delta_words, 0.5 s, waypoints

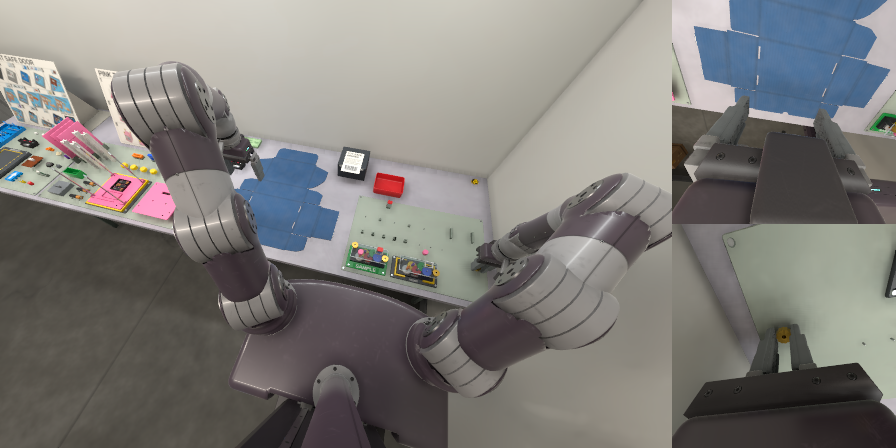R 482 729 248, 0 100 0, -96 0 27, 20. L -289 537 495, 0 100 0, 97 0 -24, 94. Base. Camera 750, 0 87 50, 100 0 0

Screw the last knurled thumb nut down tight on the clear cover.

R left 4 up 32 away 1 ccw 3 close 20 L right 0 tipaway 0 B500500500
